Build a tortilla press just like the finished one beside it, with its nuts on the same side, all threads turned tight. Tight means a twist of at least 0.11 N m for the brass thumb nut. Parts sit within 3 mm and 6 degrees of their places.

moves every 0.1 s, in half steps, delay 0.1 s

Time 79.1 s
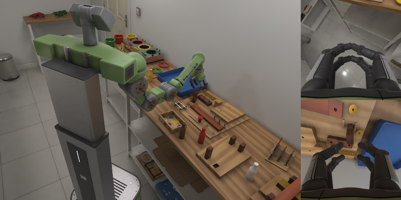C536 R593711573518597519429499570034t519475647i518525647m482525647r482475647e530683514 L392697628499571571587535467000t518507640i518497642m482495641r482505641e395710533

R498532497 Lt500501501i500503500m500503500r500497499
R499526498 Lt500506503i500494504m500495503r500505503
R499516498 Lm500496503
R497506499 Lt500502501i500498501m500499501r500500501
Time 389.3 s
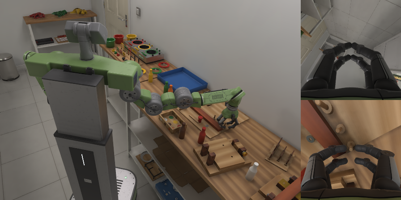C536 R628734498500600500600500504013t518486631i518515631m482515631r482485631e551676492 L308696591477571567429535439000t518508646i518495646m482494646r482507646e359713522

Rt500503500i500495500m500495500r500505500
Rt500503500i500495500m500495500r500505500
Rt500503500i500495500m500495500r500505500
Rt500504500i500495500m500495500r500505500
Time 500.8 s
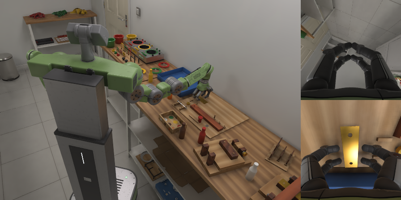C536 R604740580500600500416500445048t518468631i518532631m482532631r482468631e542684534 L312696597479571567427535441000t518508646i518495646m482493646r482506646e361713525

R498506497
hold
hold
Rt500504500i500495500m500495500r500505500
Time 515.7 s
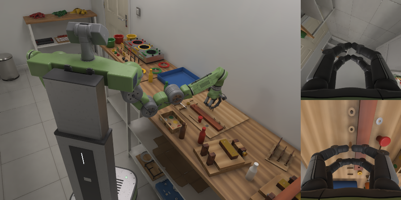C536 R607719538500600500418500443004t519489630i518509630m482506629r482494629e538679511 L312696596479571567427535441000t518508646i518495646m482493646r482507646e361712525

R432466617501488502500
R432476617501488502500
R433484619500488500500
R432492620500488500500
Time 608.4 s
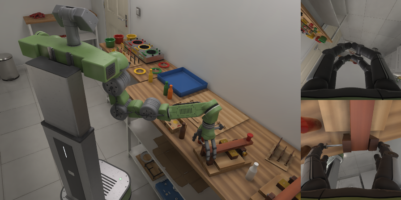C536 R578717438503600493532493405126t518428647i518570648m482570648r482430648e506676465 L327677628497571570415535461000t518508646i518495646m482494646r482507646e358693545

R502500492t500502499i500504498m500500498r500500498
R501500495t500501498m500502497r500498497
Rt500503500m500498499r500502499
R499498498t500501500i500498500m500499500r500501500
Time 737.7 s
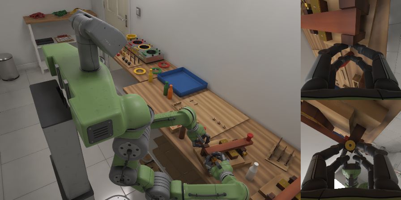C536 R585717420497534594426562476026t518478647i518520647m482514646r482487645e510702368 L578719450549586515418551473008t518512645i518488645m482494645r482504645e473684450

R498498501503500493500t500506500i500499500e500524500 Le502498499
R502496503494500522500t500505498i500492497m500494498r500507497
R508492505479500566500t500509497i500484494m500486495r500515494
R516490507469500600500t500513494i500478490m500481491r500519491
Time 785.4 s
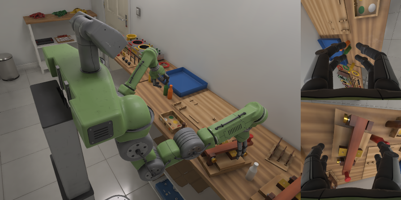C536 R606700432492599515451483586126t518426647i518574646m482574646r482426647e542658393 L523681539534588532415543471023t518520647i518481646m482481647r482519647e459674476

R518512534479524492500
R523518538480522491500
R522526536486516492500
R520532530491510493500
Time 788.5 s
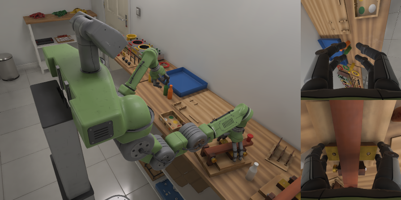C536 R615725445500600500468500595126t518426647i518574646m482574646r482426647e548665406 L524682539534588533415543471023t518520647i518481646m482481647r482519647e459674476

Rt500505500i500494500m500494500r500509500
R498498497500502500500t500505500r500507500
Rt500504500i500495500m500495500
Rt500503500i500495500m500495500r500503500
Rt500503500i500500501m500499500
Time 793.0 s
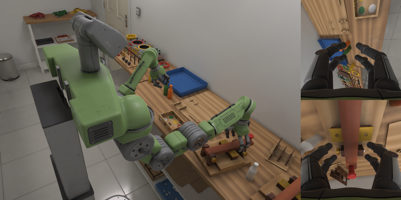C536 R622712446513599504468500595079t518449646i518544647m482543646r482456646e548663405 L524682539534588533415543471023t518520647i518481646m482481647r482519647e459674476

Rt500509500m500498500
Rt500509500i500481498m500481498r500519498
Rt500498500i500499500m500499500r500501500
Rt500501500
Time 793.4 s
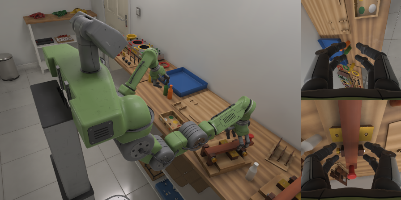C536 R622712446513599504468500595058t518459646i518533646m482533646r482467646e548663405 L524682539534588533415543471023t518520647i518481646m482481647r482519647e459674476

hold
Rt500502500
hold
hold
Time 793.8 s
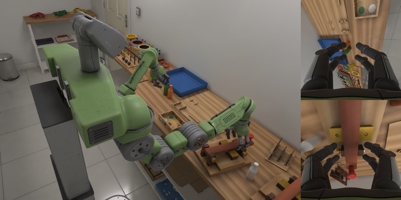C536 R622712446513599504468500595066t518459646i518541647m482541646r482459647e548663405 L524682539534588533415543471023t518520647i518481646m482481647r482519647e459674476

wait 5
R497510499t500505500i500495500m500495500r500505500
R497522499502500499500
R499526498t500505500i500495500m500495500r500505500
R499520498t500505500i500495500m500495500r500505500
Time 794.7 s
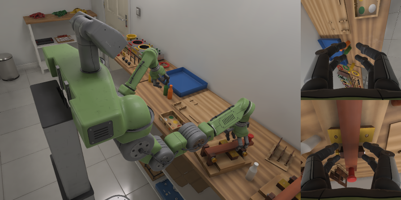C536 R622716446513599504468500595057t518464646i518537647m482537646r482464647e548665405 L524682539534588533415543471023t518520647i518481646m482481647r482519647e459674476

R499510498t500505499i500493499m500493499r500507499
R497504499t500502500i500498500m500498500r500502500
Rt500504499i500494499m500494499r500506499
Rt500502501i500498501m500498501r500502501
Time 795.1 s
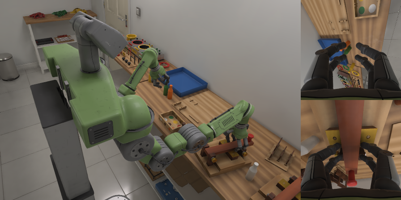C536 R622718446513599505468500595048t518468646i518532646m482532646r482468646e548665405 L524682539534588533415543471023t518520647i518481646m482481647r482519647e459674476

Rt500504501i500496501m500496501r500504501
Rt500504501i500497501m500497501r500503501
Rt500503499i500495499m500496499r500505499
Rt500509497i500487496m500487496r500514496
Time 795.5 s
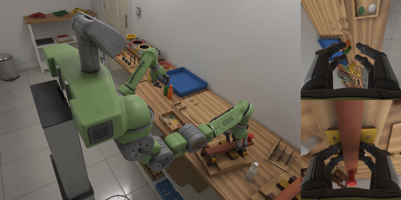C536 R622718446513599505468500595040t518472647i518528647m482528647r482472647e548665405 L524682539534588533415543471023t518520647i518481646m482481647r482519647e459674476

Rt500515495i500478493m500478493r500522493
Rt500517495i500475491m500475492r500526491
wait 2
Rt500515495i500477492m500477492r500524492
R498496501500498500500i500478493m500478493r500523493
R497496502t500514496m500479493r500522493
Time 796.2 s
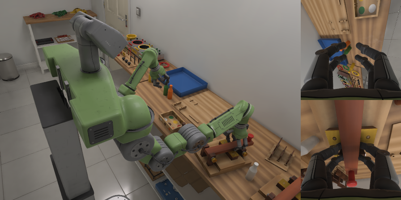C536 R622718446513599505468500595036t518474646i518526646m482526646r482474646e548665405 L524682539534588533415543471023t518520647i518481646m482481647r482519647e459674476

R497498502500498500500i500479493
R496498500
Rt500513496r500521493
hold
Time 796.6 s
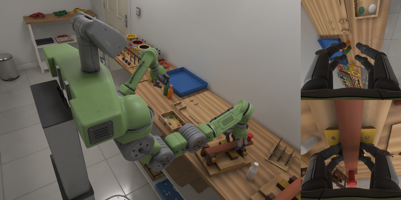C536 R622718447513599505467500594037t518474646i518526646m482526646r482474646e548665405 L524682539534588533415543471023t518520647i518481646m482481647r482519647e459674476

Ri500480494m500480494
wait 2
Rt500507498i500489497m500489497r500511497
Rt500499500i500499500m500499500r500501500
Ri500501500m500501500r500499500
Rt500499500i500502500m500501500r500499500
Rt500498500i500502500m500502500r500498500
Rt500497500i500502500m500502500r500498500
Rt500493500i500507500m500507500r500493500
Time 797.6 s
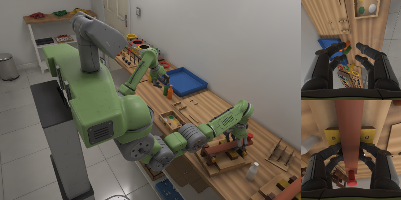C536 R622718447513599505467500594043t518470646i518529647m482529646r482470647e548665405 L524682539534588533415543471023t518520647i518481646m482481647r482519647e459674476

hold
hold
Rm500503500
R499492498t500496500i500504500m500505500r500496500
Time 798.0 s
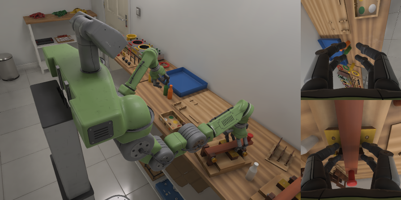C536 R622718447513599505467500594055t518464646i518535646m482535646r482465647e548665405 L524682539534588533415543471023t518520647i518481646m482481647r482519647e459674476

R499482498i500504500
R497474499
R496474498
R496480498
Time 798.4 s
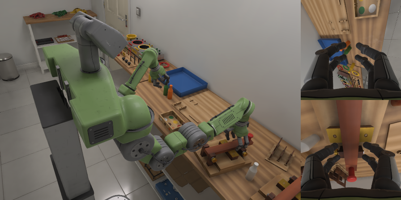C536 R622713447513599505467500594062t518461646i518539646m482539646r482462647e548663405 L524682539534588533415543471023t518520647i518481646m482481647r482519647e459674476

R499488498
hold
hold
hold
hold
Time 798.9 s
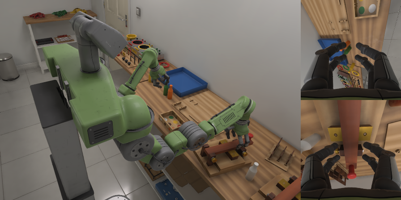C536 R622712447513599505467500594062t518461646i518539646m482539646r482461647e548662405 L524682539534588533415543471023t518520647i518481646m482481647r482519647e459674476

R495474499
R491448496501500497500
R480428491501500495500
R466420485503500493500
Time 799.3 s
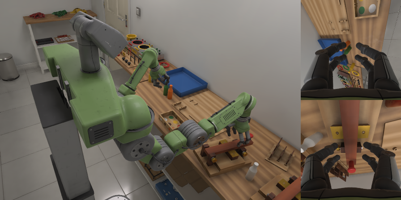C536 R621703446515599505467500594062t518461646i518539646m482539646r482461647e546660405 L524682539534588532415543471023t518520647i518481646m482481647r482519647e459674476

R451418480504500491500
R440428473503500489500
R428442469504500488500e440518470
R422452467505500485500e434528467
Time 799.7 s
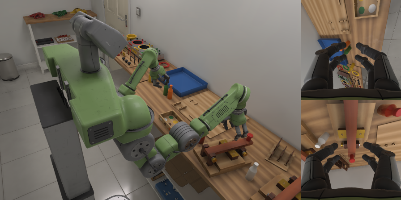C536 R607687440525596509467500594062t518461646i518539646m482539646r482461647e535661399 L524682539534588532415543471023t518520647i518481646m482481647r482519647e459674476

R419464466505500485500
R422472467503500486500
R437482472504500491500
R456490482503500493500
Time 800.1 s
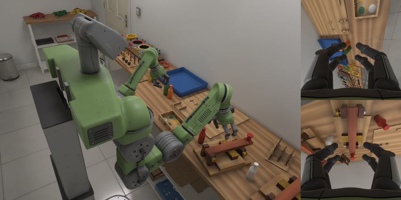C536 R593681434535593513467500594062t518461646i518539646m482539646r482461647e520667392 L524681538534588532415543471023t518520647i518481646m482481647r482519647e459674476

R478496490
hold
hold
hold
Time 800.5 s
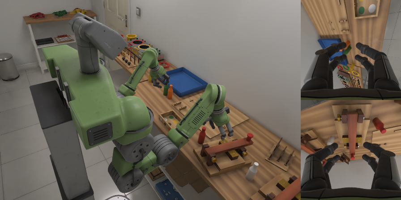C536 R591681434536593513467500594062t518461646i518539646m482539646r482461647e518668390 L524682539534588532415543471023t518520647i518481646m482481647r482519647e459674476

hold
hold
hold
hold
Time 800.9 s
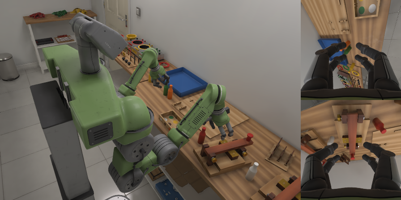C536 R591681434535593513467500594062t518461646i518539646m482539646r482461647e518668390 L524682538534588533415543471023t518520647i518481646m482481647r482519647e459674476

hold
hold
hold
hold
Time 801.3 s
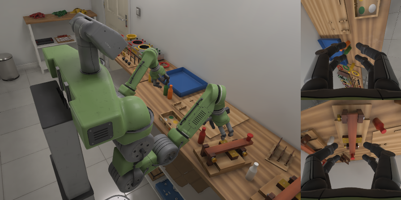C536 R591681434535593513467500594062t518461646i518539646m482539646r482461647e518668390 L524682539534588533415543471023t518520647i518481646m482481647r482519647e459674476

hold
hold
hold
hold
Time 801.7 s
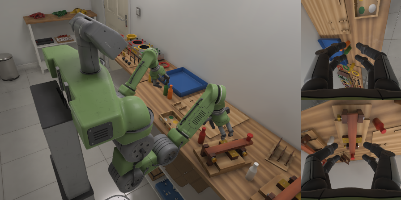C536 R591681434535593513467500594062t518461646i518539646m482539646r482461647e518668390 L524682539534588533415543471023t518520647i518481646m482481647r482519647e459674476

done
